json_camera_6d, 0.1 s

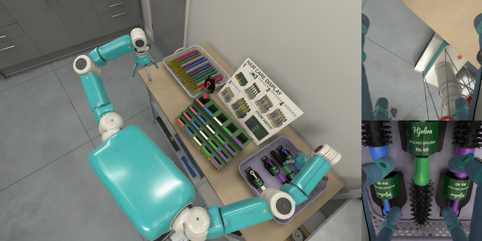R 586 239 907, -4 46 89, -97 -21 7, 76, tips 0 -45 123, 44 0 123, 0 45 123, -44 0 123. L -205 -288 1021, -3 47 88, 89 -39 23, 126, tips 0 73 123, 73 0 123, 0 -73 123, -73 0 123. Base. Camera 981, 4 -46 -89
{"right": {"position": [0.586, 0.239, 0.907], "rotation": [-0.221, 0.862, -0.456, -0.975, -0.212, 0.070], "gripper": 0.076, "thumb": [0.000, -0.045, 0.123], "index": [0.044, 0.000, 0.123], "middle": [0.000, 0.045, 0.123], "ring": [-0.044, 0.000, 0.123]}, "left": {"position": [-0.205, -0.288, 1.021], "rotation": [-0.451, -0.795, 0.406, 0.892, -0.388, 0.233], "gripper": 0.126, "thumb": [0.000, 0.073, 0.123], "index": [0.073, 0.000, 0.123], "middle": [0.000, -0.073, 0.123], "ring": [-0.073, 0.000, 0.123]}, "base": [0.000, 0.000, 0.000]}

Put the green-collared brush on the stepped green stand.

{"right": {"position": [0.583, 0.247, 0.933], "rotation": [-0.233, 0.860, -0.454, -0.972, -0.223, 0.076], "gripper": 0.076, "thumb": [0.000, -0.045, 0.123], "index": [0.045, 0.000, 0.123], "middle": [0.000, 0.045, 0.123], "ring": [-0.045, 0.000, 0.123]}, "left": {"position": [-0.205, -0.287, 1.021], "rotation": [-0.451, -0.795, 0.405, 0.892, -0.388, 0.233], "gripper": 0.126, "thumb": [0.000, 0.073, 0.123], "index": [0.073, 0.000, 0.123], "middle": [0.000, -0.073, 0.123], "ring": [-0.073, 0.000, 0.123]}, "base": [0.000, 0.000, 0.000]}
